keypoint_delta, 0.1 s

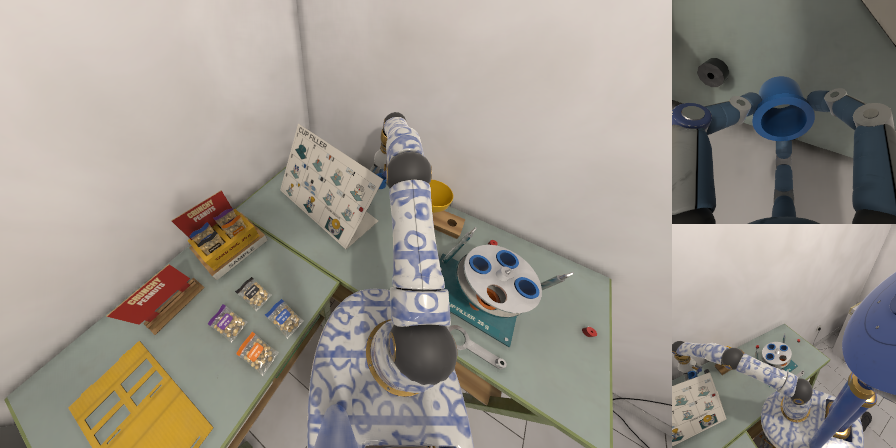R 190 669 696, 0 100 6, -78 -4 63, 50, tips 0 -32 145, 29 16 146, -29 17 146. Base. Camera 756, 0 82 57, 100 0 0

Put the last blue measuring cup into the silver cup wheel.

R513457468488499506518501495t500505499i491496497m509495497 B500500500
